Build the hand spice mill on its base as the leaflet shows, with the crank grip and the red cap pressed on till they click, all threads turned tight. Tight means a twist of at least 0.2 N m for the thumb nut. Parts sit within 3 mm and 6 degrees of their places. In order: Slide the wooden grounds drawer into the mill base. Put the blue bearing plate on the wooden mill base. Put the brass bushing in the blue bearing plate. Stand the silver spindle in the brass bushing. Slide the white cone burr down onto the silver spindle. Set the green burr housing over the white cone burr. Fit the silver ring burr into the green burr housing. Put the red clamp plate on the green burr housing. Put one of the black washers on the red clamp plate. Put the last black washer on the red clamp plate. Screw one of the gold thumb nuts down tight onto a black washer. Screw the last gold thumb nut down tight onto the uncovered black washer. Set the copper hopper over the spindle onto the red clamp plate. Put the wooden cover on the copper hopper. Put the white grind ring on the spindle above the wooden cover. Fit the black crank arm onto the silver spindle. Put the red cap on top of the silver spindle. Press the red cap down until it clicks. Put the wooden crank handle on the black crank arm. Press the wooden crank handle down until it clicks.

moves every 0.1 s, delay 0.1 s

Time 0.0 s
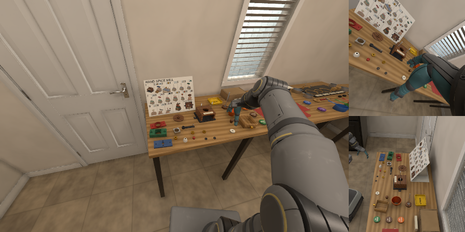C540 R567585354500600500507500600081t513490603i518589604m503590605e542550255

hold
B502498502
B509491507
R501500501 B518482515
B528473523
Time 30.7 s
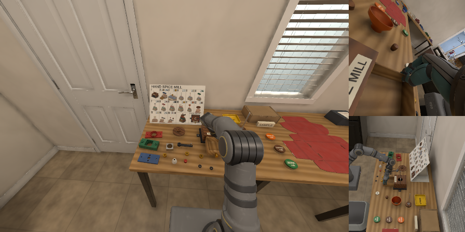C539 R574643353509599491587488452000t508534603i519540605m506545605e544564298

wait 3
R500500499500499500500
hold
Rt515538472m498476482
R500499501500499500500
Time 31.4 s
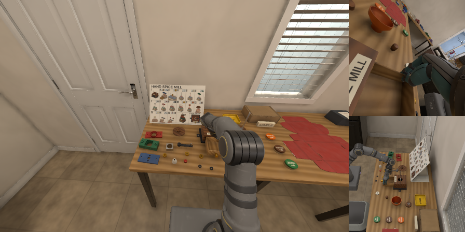C539 R574643353509599492587488453000t509534603i520540605m506545605e544564297

R500499503
R501499505
R501500506t514538473i494482490m498477484
R501500500
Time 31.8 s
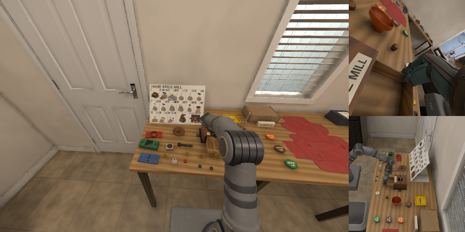C539 R574643353509599491588488453000t509534603i520541605m505545605e544564297

hold
R500499500t515538473m498476483
hold
hold
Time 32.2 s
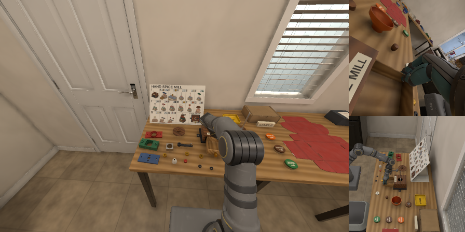C539 R574643353509599491588488453000t509534603i520541605m505545605e544564297

hold
R499499501501497500500
R497499500502495500500
R496499500503493500500
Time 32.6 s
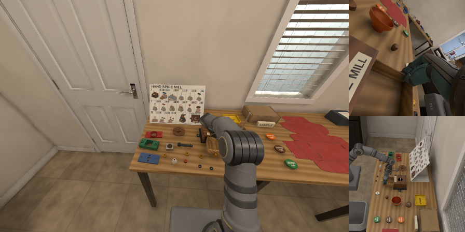C539 R573643353510599492588488454000t510534603i520541605m505545605e544564297

R496499500503494500500
R497500500
R498500500501498500500
hold
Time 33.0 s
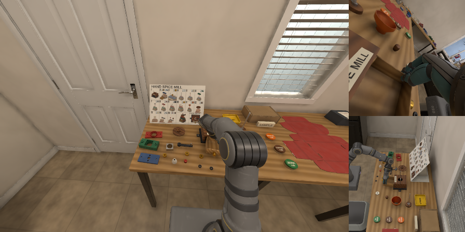C539 R572643353510599495591489459000t511534603i520542606m505544605e543562295

hold
hold
R501499499
R501499497500499500500
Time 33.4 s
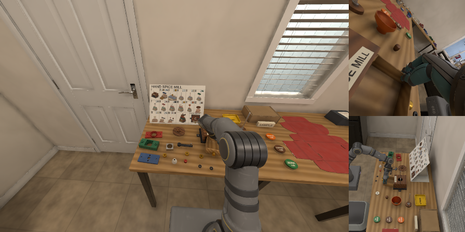C539 R572643353510599495591489460000t512533603i520542606m505544605e543562294

R501499496500497500500
R501500497500494500500
R501500498500492500500t510539473i493479488m498479484
R501500499500491500500
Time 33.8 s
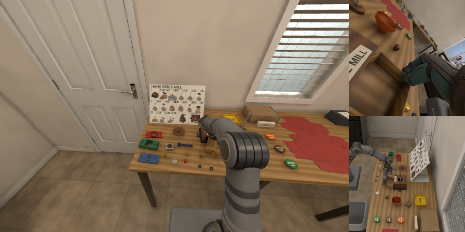C539 R572643352511599496592489463000t513533604i521543606m505543604e543561293

R501500500500492500500
hold
hold
R500499500t509538473m498480485
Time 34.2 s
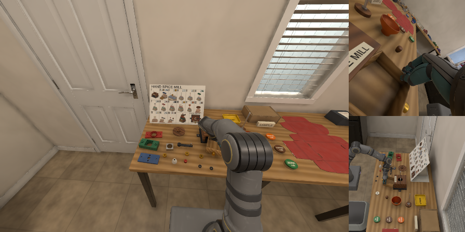C539 R572643352511599496595489470000t513533604i520544606m505543604e543560291

hold
hold
R501499500500498500500
R501500500500495500500
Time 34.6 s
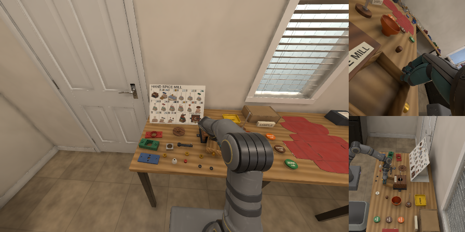C539 R572643352511599497595489471000t513533604i520543606m505543604e543560291

R501500500500492500500t508538473
R500500500500489500500
R500499500500488500500
R500499500500488501500
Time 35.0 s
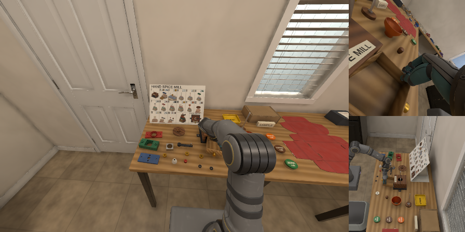C539 R572643352511599497597488478000t512533604i520543606m505543604e543559290

R500499500500489500500t508538474m498481486
R501500500500492500500
R501500500500494500500
hold
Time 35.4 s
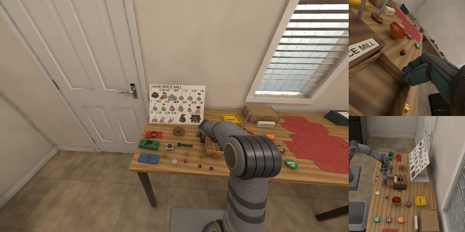C539 R572643352511599499599488489000t512533604i520543606m505543604e543557287

hold
R500499500
hold
hold
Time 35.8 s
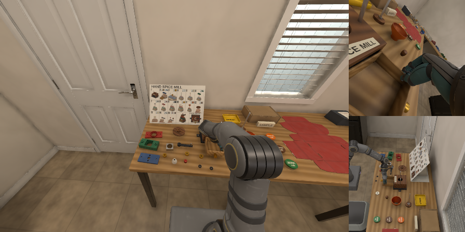C539 R572643352511599499599489491000t512533604i520543606m505543604e543557286

R501500501
R502500503501500501500
R502501504t507538474
R502500506
R502500507
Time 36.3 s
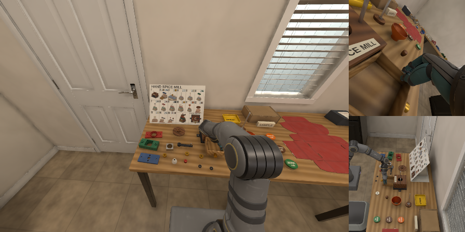C539 R572643352511599499599489491000t512533604i520543606m505543604e543557286

R502500508
R501500508
R501500508
R501499507
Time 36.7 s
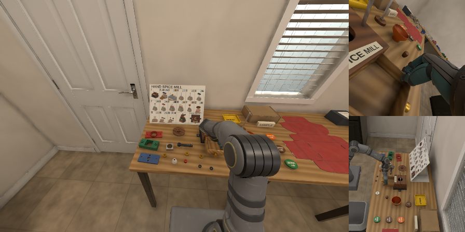C539 R570644354511599499599489491000t512533603i520543606m505543604e540558288

hold
hold
hold
hold
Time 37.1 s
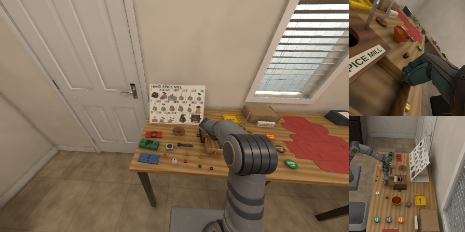C539 R570644356511599499599489491000t512533603i520543606m505543604e540559289

R502500508500498501500
R503500515500497501500t506538474i493479489m498481487
R504500523500496501500
R504500526500496500500
R503500526
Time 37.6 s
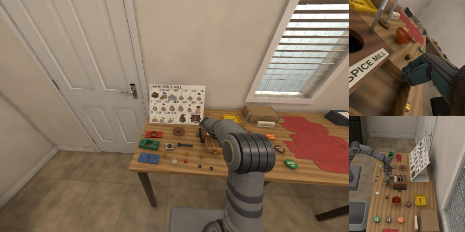C539 R571644359510600500599490493000t511534603i521543606m505544604e541560291

R503500524
R502500517501498500500
hold
hold
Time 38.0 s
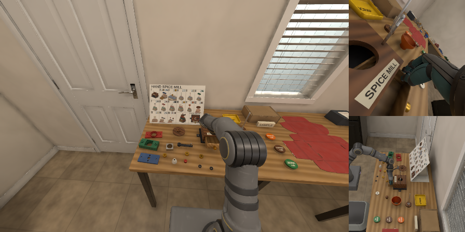C539 R572644366510599500599490495000t511534603i521543606m505543604e541563295

hold
R500500501500500500500
hold
hold
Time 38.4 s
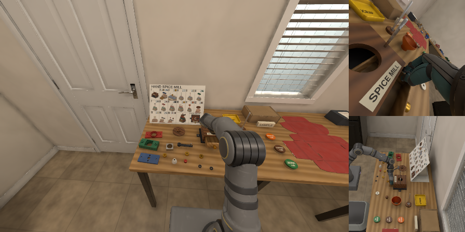C539 R572644367510599500599490496000t511534603i521543606m505543604e541563296

R500499500
Rt504530484i494483492m499485491
Rt501511496i498494498m499495497
Rt500499500i500501500m500501500
Ri500501500
Rt500499500i500502500m501501500
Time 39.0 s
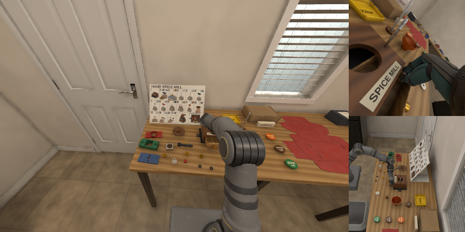C539 R572644367510599500599490496000t511532604i521545606m504545605e541563296

Rt500499500i500502500m500502500
Rt500495500i500507500m500506500
Rt501492500i499509499m500508500
Rt501495500i499507499m500506500
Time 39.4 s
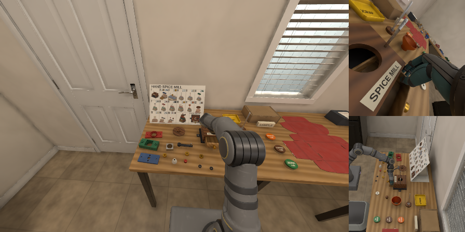C539 R575644368510599500599490496006t511530604i521548606m505548605e544563296

Rt501498500i499503499
R501499500t501500500
R501493500
R500487499
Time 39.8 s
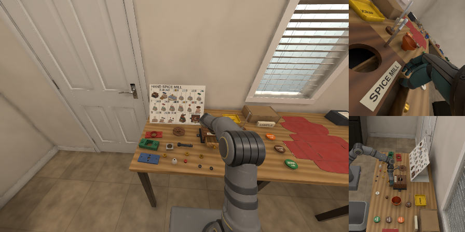C539 R575644367510599500599490496017t512525604i520554605m505553605e544563296

R496484493500500502500
R490487485500501504500
R481492472500502507500
R473500462500502509500
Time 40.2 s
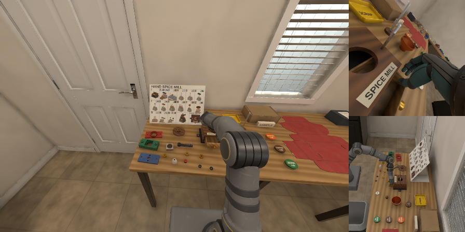C539 R574640366509600500600491496017t512525604i520554605m505554605e544561293

R467512459500502508500
R466522464
R471526478
R479523494
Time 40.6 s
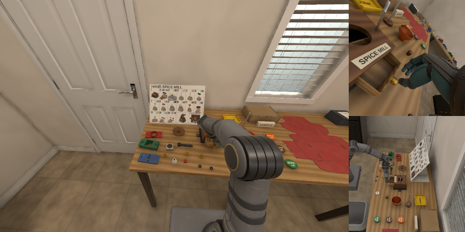C539 R562642355501600501600499494017t512525604i520554605m505554605e539557285

R489515511
R496508524
R500502531
R502500532
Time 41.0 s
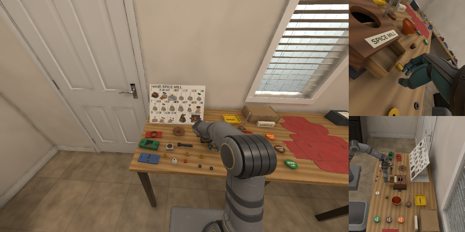C539 R559648355500600500600500494017t512525604i520554605m505554605e541558289

R502499523
R502499514
hold
hold
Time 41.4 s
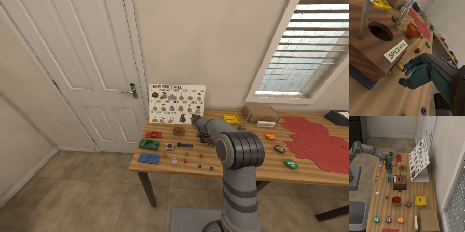C539 R560648363500600500600500493017t512525604i520554605m505554605e541562294

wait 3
R500500501
R500500502
R501500504
R501500505
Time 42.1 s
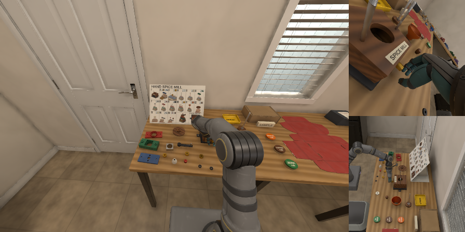C539 R560648364500600500600500494017t512525604i520554605m505554605e541562295

R501500506
R501500506
R501500505499500501500
hold
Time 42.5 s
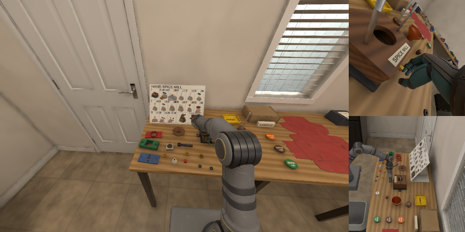C539 R560648365500600500600500494017t512525604i520554605m505554605e541563296

R500500500500500500500
R500500499
hold
Ri501500501
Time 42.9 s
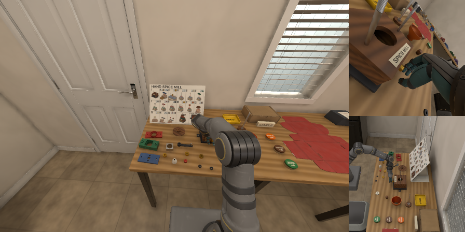C539 R560648366500600500600500493016t512525604i519554605m505554605e541563296

hold
hold
R495498494500498501500
R490495488500496501500
R483492487500493500500
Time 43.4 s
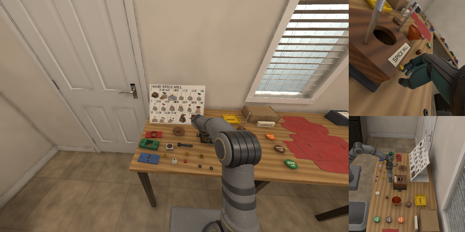C539 R560648365500600500600500494017t512525604i520554606m505554605e541563296

R481490490500492500500
R485492494
hold
hold
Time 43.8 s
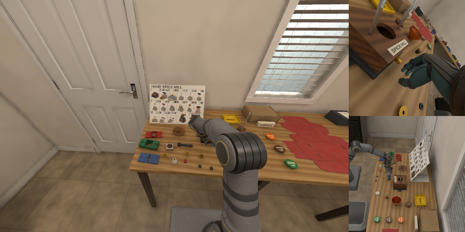C539 R554645362500600500600500501016t512525604i520554606m505554605e540560291

R499499500
hold
hold
hold
R488499498500494500500t500494500i500506499m500506500
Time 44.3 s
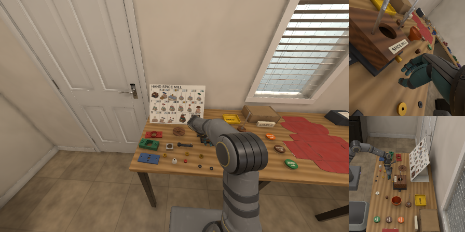C539 R553645361500600500600500502016t512525604i520554606m505554605e539560291

R474499495500488500500t500489500i500512499m500512500
R457496492500482500500t500484500i500516499m500516500
R447494490500478500500t500482500i500518500m500517500
R442491489500476500500t500482500i499518500m500518500
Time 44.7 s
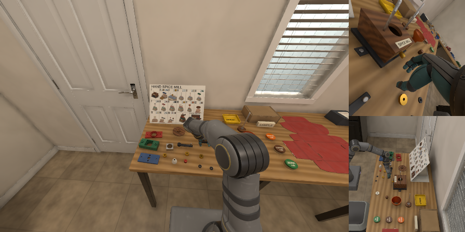C539 R545644360500600500599500513042t512512604i521567605m505567605e538558289

R439490489500474500500t500483500i499516500m500517500
R439489488500474500500
R439489488500474500500i500505500
R439489488499474500500
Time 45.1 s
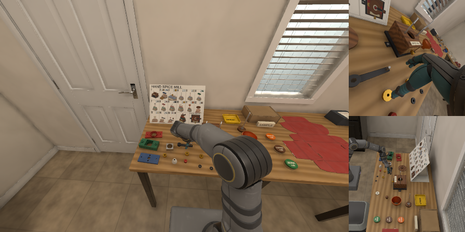C539 R527641357500600500592500539080t512493604i520586605m505586605e535556283

R439489489499474500500
R439489489500474500500
R438490489500474500500
R438491488500474501500
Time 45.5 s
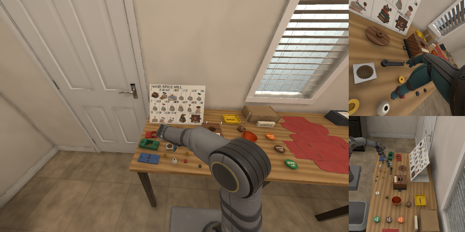C539 R509638353501600500578500562081t512492604i520587605m505587605e532555280

R438493488500474501500
R438495488500474501500
R438497488500474500500
R439502489500474500500
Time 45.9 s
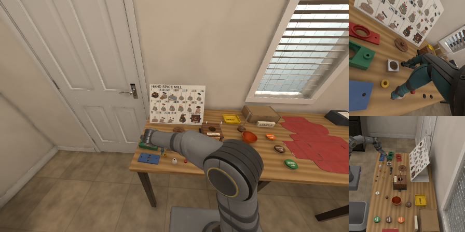C539 R490636350500600500559500581081t512492604i520587605m505587605e529555279

R440508489500474500500
R444517490500474500500
R450526490500475501500
R464532493500478501500
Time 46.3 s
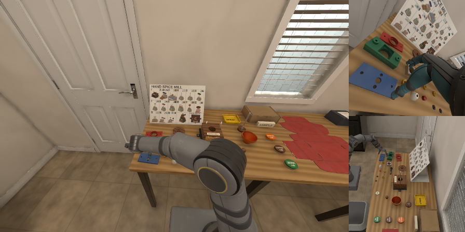C539 R472639347501600500535500594081t512492604i520587605m505587605e525558282

R477533495500482501500
R489525497500487501500e496507510
hold
hold
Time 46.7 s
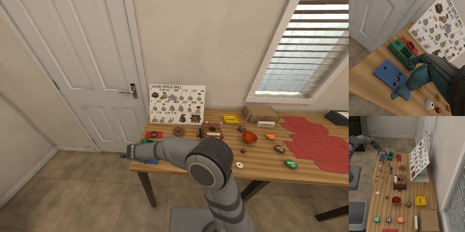C539 R464648345501600500516500599081t512492604i520587605m505587605e521561285

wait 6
R502499501
hold
hold
hold
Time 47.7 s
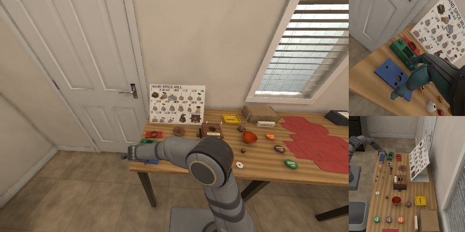C539 R464649345500600500515500599081t512492604i520587605m505587605e521561286

hold
R501504500t501506500i500496500m500495500
R502508500
R502513500t500505500i500496500m500495500
R502515501t500504500i500496500m500495500
R502514501t500505500i500495500m500495500
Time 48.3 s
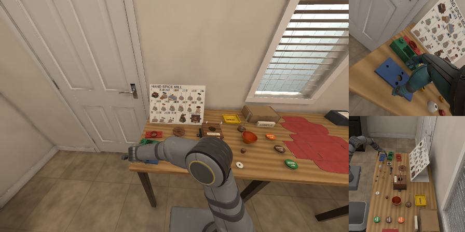C539 R464651345500600500515500599071t513498604i520582605m505582605e521561287

R502511500t500505500i500495500m500495500
R501507500t500505500i500496500m500495500
R501504500t500505500i500495500m500495500
Rt500505500i500495500m500495500
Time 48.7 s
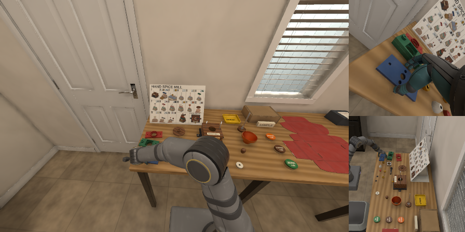C539 R464654345500600500515500599060t513504604i520576605m505576605e520563288

Rt500499500i500495500
R501502500499501500500t500499500i500495500m500495500
Ri500501500m500495500
Rm500495500
